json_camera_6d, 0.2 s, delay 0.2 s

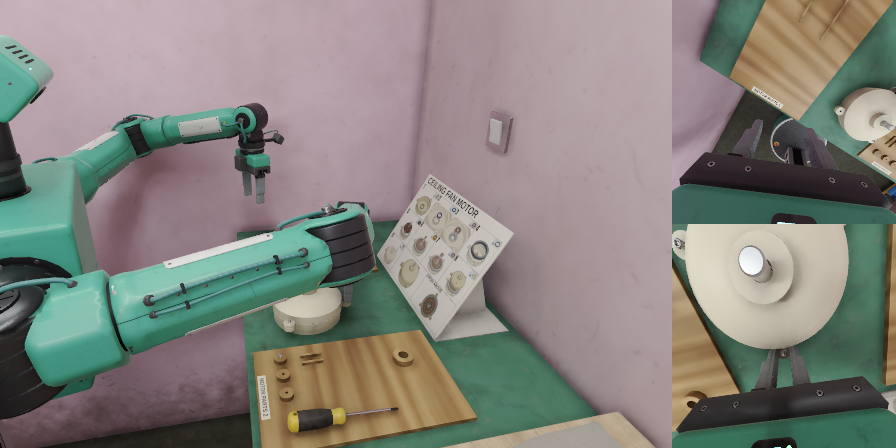R 27 174 1078, -3 91 41, -14 -41 90, 18. L -225 -79 1192, -4 91 40, 60 34 -72, 62. Base. Camera 651, 2 -91 -41
{"right": {"position": [0.027, 0.174, 1.078], "rotation": [-0.989, 0.031, -0.143, -0.143, -0.412, 0.900], "gripper": 0.018}, "left": {"position": [-0.225, -0.079, 1.192], "rotation": [0.797, -0.217, 0.563, 0.603, 0.340, -0.722], "gripper": 0.062}, "base": [0.000, 0.000, 0.000]}

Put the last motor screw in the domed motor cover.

{"right": {"position": [0.027, 0.167, 1.075], "rotation": [-0.989, 0.028, -0.144, -0.143, -0.418, 0.897], "gripper": 0.024}, "left": {"position": [-0.225, -0.079, 1.192], "rotation": [0.797, -0.217, 0.563, 0.603, 0.342, -0.721], "gripper": 0.062}, "base": [0.000, 0.000, 0.000]}
